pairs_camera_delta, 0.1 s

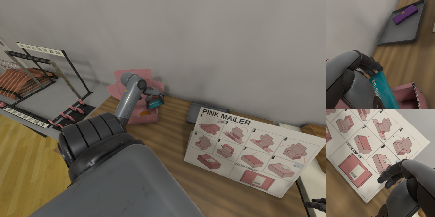R 471 344 319, 1 53 85, 6 -85 53, 73, tips 17 2 123, 28 92 125, 6 91 125, -17 91 121. L -53 -29 677, 0 67 75, -88 35 -31, 85, tips 16 1 124, 28 -100 125, 6 -100 125, -17 -99 121. Base. Head 49 48. Camera 1383, 0 -67 -74

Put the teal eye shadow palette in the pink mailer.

R: position x=+0 y=+0 z=+0 grip=+1 thumb thumb_x=+0 thumb_y=+0 thumb_z=+0 index index_x=+0 index_y=+0 index_z=+0 middle middle_x=+0 middle_y=+0 middle_z=+0 ring ring_x=+0 ring_y=+0 ring_z=+0 | L: position x=-55 y=+2 z=-3 rotation rx=+0.0 ry=-5.4 rz=-5.2 grip=-15 thumb thumb_x=+1 thumb_y=-18 thumb_z=+1 index index_x=-1 index_y=+10 index_z=+2 middle middle_x=+0 middle_y=+5 middle_z=+0 ring ring_x=+1 ring_y=+4 ring_z=+0 | base forward=+0 left=+0 turn_left=+0.0 | head pan=-0.1 tilt=+0.0
